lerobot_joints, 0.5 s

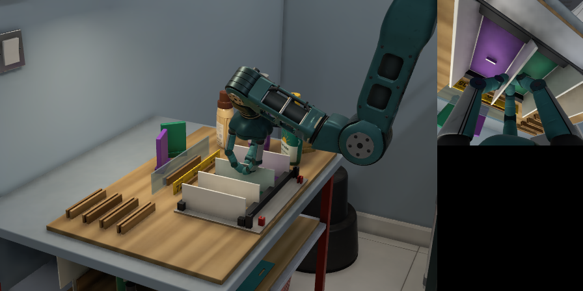R joints 29 5 108 -44 -102 -98, 349 -244 930, 11 -12 -99, 52 85 -5, 0, tips 0 -12 152, 6 3 151, -6 3 150. Torso joints 787. Base. Camera 489 1038 1519, -6 -92 -38, -100 6 0
{"j1.pos": 29.0, "j2.pos": 5.4, "j3.pos": 107.6, "j4.pos": -44.2, "j5.pos": -101.6, "j6.pos": -98.2, "grip.pos": 0, "thumb_x.pos": 0.0, "thumb_y.pos": -11.5, "thumb_z.pos": 152.4, "index_x.pos": 5.6, "index_y.pos": 3.2, "index_z.pos": 151.5, "middle_x.pos": -5.7, "middle_y.pos": 3.3, "middle_z.pos": 150.2, "t1.pos": 786.8, "forward.pos": 0.0, "left.pos": 0.0, "turn_left.pos": 0.0}

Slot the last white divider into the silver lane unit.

{"j1.pos": 29.0, "j2.pos": 5.5, "j3.pos": 107.3, "j4.pos": -44.1, "j5.pos": -101.5, "j6.pos": -98.2, "grip.pos": 2, "thumb_x.pos": 0.0, "thumb_y.pos": -14.0, "thumb_z.pos": 153.0, "index_x.pos": 7.5, "index_y.pos": 4.7, "index_z.pos": 152.1, "middle_x.pos": -7.5, "middle_y.pos": 4.7, "middle_z.pos": 150.5, "t1.pos": 786.7, "forward.pos": 0.0, "left.pos": 0.0, "turn_left.pos": 0.0}
